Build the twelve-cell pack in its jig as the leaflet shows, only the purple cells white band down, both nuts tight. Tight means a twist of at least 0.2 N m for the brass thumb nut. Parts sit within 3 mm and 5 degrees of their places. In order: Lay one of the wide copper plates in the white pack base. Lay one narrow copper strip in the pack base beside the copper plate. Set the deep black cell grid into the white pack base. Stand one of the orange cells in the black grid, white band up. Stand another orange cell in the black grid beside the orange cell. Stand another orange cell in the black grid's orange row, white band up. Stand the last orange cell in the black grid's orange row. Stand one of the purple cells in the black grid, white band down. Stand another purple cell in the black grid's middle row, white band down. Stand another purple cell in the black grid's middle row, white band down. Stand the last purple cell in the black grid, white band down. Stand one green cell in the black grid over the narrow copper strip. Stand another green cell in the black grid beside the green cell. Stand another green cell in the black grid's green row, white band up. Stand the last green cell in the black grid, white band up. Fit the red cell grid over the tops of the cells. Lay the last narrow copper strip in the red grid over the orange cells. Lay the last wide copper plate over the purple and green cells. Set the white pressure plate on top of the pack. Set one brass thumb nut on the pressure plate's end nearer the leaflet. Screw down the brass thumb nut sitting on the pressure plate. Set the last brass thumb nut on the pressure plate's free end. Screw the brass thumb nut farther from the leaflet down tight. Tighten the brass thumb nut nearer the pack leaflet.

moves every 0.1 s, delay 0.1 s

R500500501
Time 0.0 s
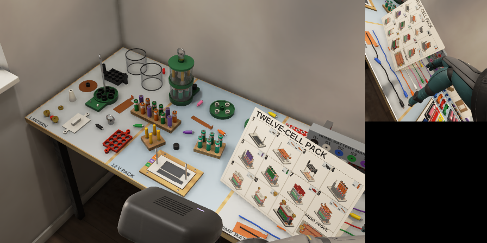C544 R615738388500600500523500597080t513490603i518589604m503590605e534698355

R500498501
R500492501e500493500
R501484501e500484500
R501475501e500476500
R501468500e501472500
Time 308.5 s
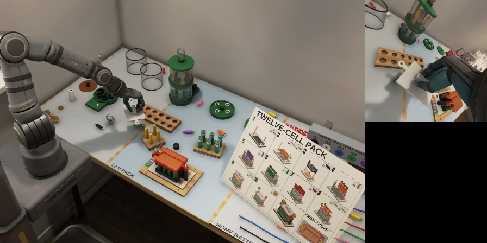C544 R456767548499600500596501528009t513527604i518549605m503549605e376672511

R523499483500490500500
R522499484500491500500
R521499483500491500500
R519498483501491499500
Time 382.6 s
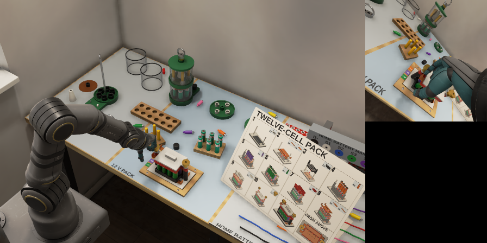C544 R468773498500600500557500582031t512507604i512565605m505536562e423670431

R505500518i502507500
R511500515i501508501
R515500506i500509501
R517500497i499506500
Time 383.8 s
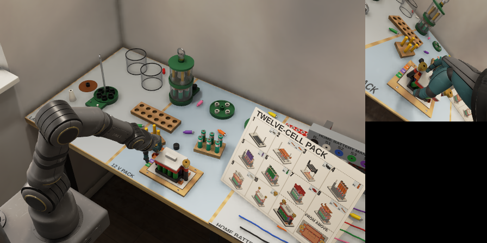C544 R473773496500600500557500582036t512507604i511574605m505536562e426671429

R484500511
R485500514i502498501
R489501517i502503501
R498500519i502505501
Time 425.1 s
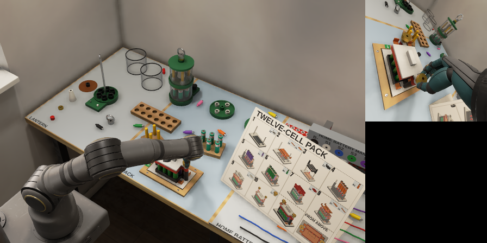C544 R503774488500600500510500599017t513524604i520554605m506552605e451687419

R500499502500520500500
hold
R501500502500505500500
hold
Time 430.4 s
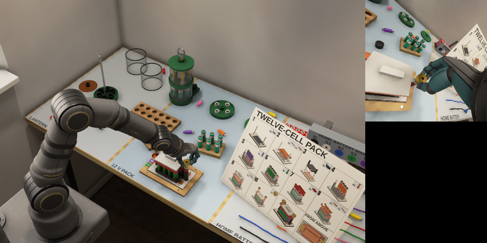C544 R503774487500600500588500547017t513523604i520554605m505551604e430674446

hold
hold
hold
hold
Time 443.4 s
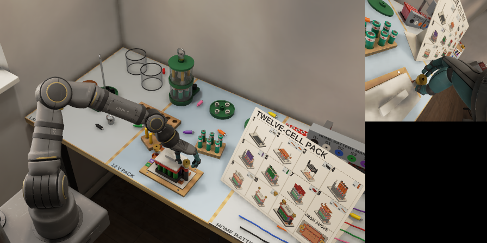C544 R503774488500600500597500477033t513516605i520561605m506562605e409689478

R500499500500478501500
R501500500500472501500
R500500500500469500500
R501499500500469500500
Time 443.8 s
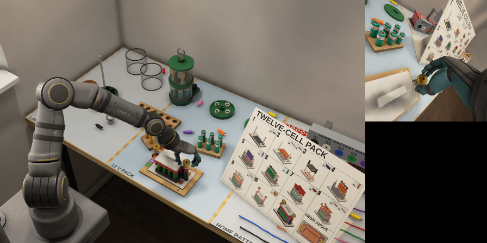C544 R503774488499600500600501496033t513516605i520561605m506562605e413684472

R501497501501477499500
hold
hold
R500499500500498500500
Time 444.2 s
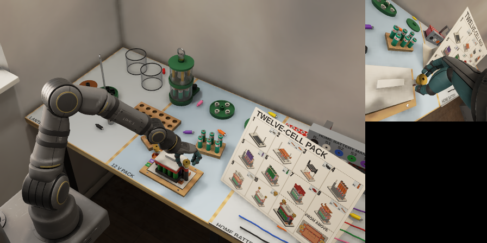C544 R503774488500600500597500523033t512516605i520561605m506562605e421677460

R500500500
hold
hold
Rt500506500i500495500m500495500
hold
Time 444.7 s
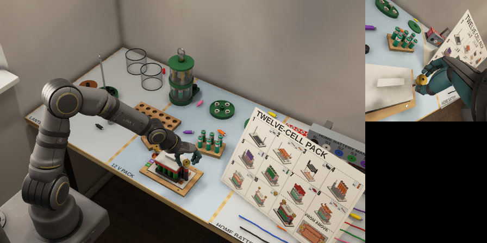C544 R503774488500600500597500525033t512516605i520561605m506562605e421677459

Rt500506500i500495500m500495500
Rt500506500i500495500m500495500
Rt500500499i500495500m500495500
Ri500499500m500495500
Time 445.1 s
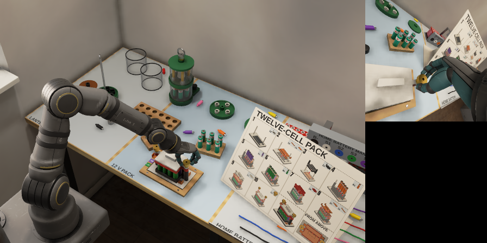C544 R503774488500600500597500525022t512521605i520556605m506556605e421677459

Rt501508498i499497499m499498499
Rt502520495i498492498m499494497
Rt503530489i498487495m499489494
Rt504531488i498485495m499487494
Ri498485494
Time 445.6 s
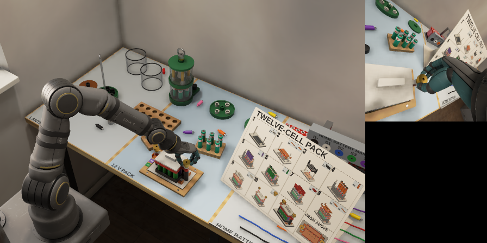C544 R503774488500600500597500525018t512524604i520554605m505554605e421677459

hold
hold
Rt504530487i497486495
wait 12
R501500499500504500500
R501500499500510500500
R501500499500516500500
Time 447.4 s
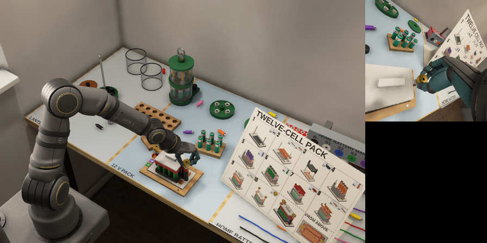C544 R503774488500600500597500523017t511524604i521554605m504553605e421677459

R501500499500519500500
R502500499500517500500
hold
Rt506526490m501490496
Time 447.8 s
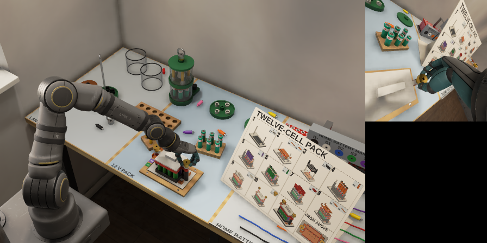C544 R503774488499600500600501505016t510525604i521554605m504553605e416680467

Rt507527488i497485494m501489495
R501500499500501500500t508529488i497484494
R501500500
hold
Rt508526490i496486495m499490496
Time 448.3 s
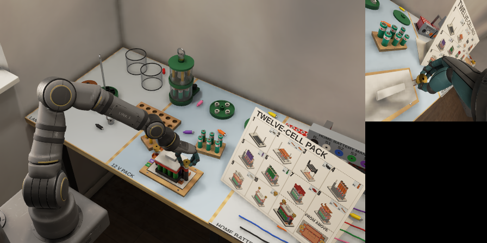C544 R503774488500600500600500502017t510524604i521554605m505553605e415682469

Rt507521492i497488496m500493497
R501500500500502500500t508523492i497488496m500492497
R501499499500504500500t508526490i497486495m500490496
R501499499500506500500t508529488i497485494m499489495
R501500499500507500500t508530487i497484494
hold
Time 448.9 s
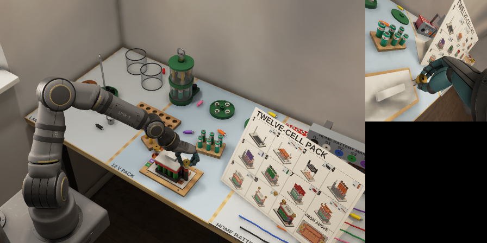C544 R503774488500600500600500498017t510524604i520554605m505553605e413683471

Rt509530487m500489495
hold
hold
R501499499500503500500
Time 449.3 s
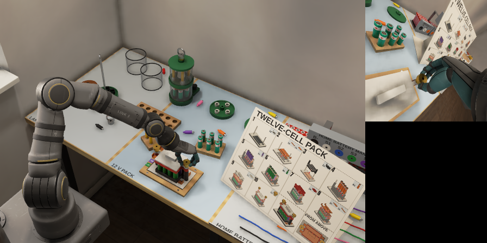C544 R503774487500600500600500495016t510524604i521554605m506553604e413684472

R501499499500505500500
R501500499500507500500
R501500499500507500500t511530487i496483494
hold
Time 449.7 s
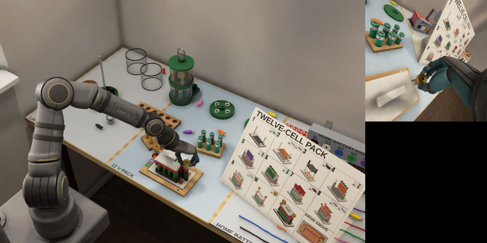C544 R503774487500600500600500490016t510524604i521554605m506552604e412685473

hold
R501500500500502500500
hold
hold
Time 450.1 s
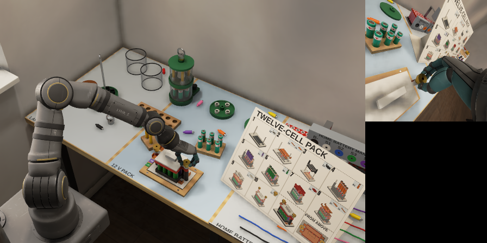C544 R503774487500600500599500487016t510524604i520554605m506552604e411686474

hold
R501500499500503500500
R501500499500505500500
R501500499500507500500t513530486
R501499499500507500500
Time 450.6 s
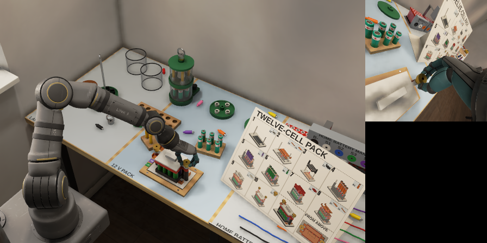C544 R503774487500600500599500484016t510524604i519555606m506552604e411686475

hold
R501500501500503500500t509529487i498482493m499495498
hold
hold
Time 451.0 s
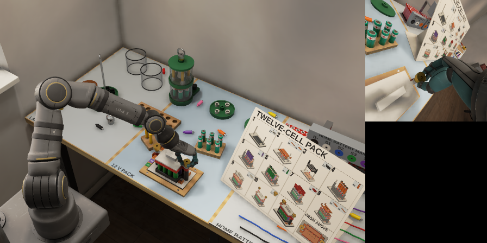C544 R502774487500600500598500479014t513525604i518555606m505548603e409688477

R502500502
hold
R501500500
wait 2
Rt508528488m500498499
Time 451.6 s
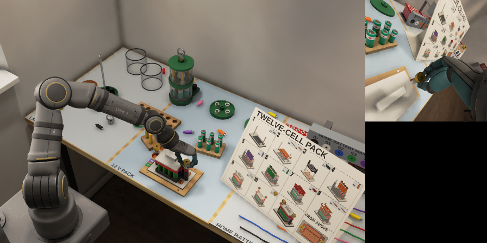C544 R502774486500600500598500479013t513526604i518555606m505547603e409688477

hold
Rt506520492i500486495
Rt502506499i500496499m500499500
Rt500499500i500501500m500501500
Rt500499500i499501500
Rt501499500i499502500m500502500
R501500501t501499500i499502500m500503500
Rt501495500i500506500m500509501
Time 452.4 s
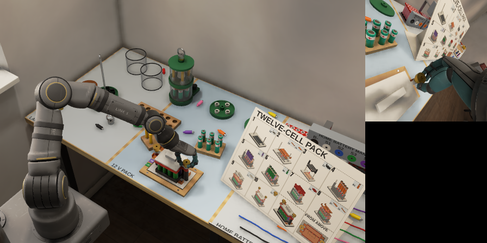C544 R502774486500600500598500479018t512522605i518558606m505549603e409688477

Rt501493500i501505500m500513502
Rt501493500i502502500
Rt500497500m501505501
Rt500501500
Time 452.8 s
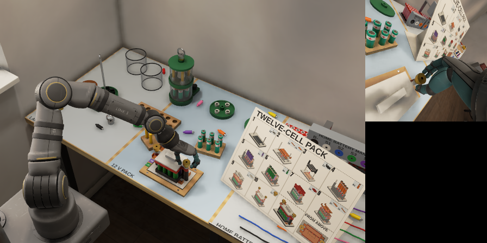C544 R503774487500600500598500479032t513517605i518562606m505560605e409688477

Rt500501500
Rt500501500
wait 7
R501486500t500498500i501503499m500503500
R500471501t500492500i501508499m500508500
R496455498t500487500i500513500m500514500
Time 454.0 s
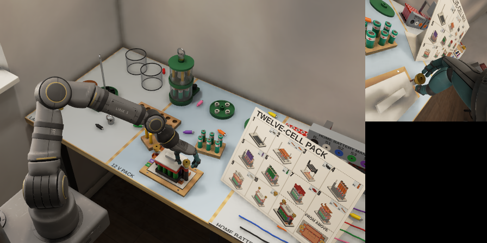C544 R503772487500600500598500479034t513516605i520563605m506563605e409688477

R491447495t500483500i500517500m500517500
R483447490t500482499i500518500m500518500
R477451486t500484499i500515499m500515500
R475460484
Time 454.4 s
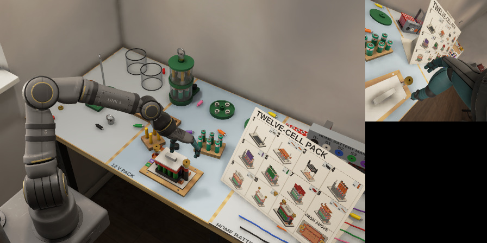C544 R499756485500600501598500479074t513497604i520584606m506583605e403682471

R477469485
R484481490
hold
hold
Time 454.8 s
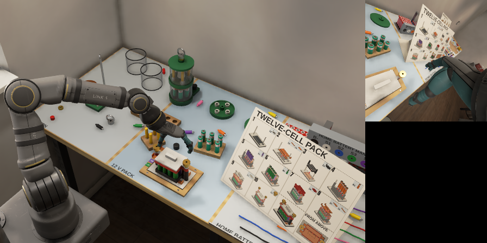C544 R492746481500600501598500479080t513490603i520588605m506589605e394678463

hold
hold
hold
hold
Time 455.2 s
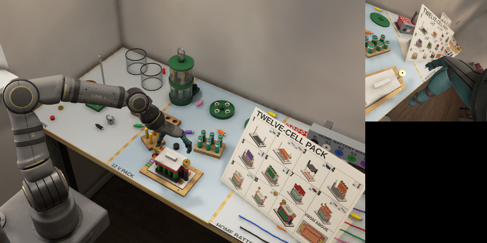C544 R492746481500600500598500479080t513490603i520588605m506589605e393678463

hold
hold
hold
hold
